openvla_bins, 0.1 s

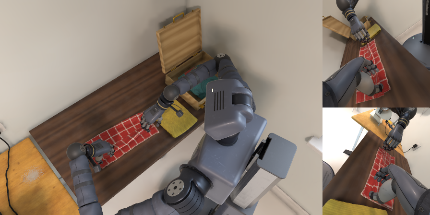R -41 98 1396, -3 56 83, -84 42 -33, 38, tips 15 20 124, 21 73 125, 4 73 125, -13 74 122, -28 76 109. L -257 234 1292, -4 57 82, -70 57 -43, 38, tips 15 -20 125, 21 -73 126, 4 -73 125, -12 -74 122, -27 -76 109. Base. Camera 1266, 4 -57 -82

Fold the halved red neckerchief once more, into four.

128 129 129 128 125 123 101 128 128 128 128 128 128 128 128 128 128 128 128 128 128 128 128 129 129 127 129 131 101 128 128 128 128 128 128 128 128 128 128 128 128 128 128 128 128 128 128
